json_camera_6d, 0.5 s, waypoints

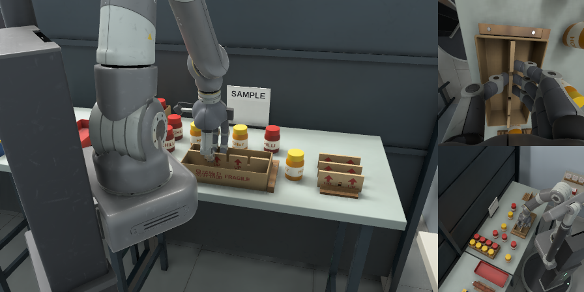R -21 20 1058, 2 83 55, 24 -54 81, 2, tips 0 -15 175, 30 11 178, 0 11 178, -30 11 178. Camera 591, -1 -88 -48
{"arm": {"position": [-0.021, 0.020, 1.058], "rotation": [-0.972, -0.113, 0.207, 0.235, -0.544, 0.806], "gripper": 0.002, "thumb": [0.000, -0.015, 0.175], "index": [0.030, 0.011, 0.178], "middle": [0.000, 0.011, 0.178], "ring": [-0.030, 0.011, 0.178]}}

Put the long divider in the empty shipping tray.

{"arm": {"position": [-0.022, 0.030, 1.065], "rotation": [-0.970, -0.118, 0.213, 0.243, -0.542, 0.804], "gripper": 0.000, "thumb": [0.000, -0.005, 0.171], "index": [0.030, 0.006, 0.176], "middle": [0.000, 0.006, 0.176], "ring": [-0.030, 0.006, 0.176]}}
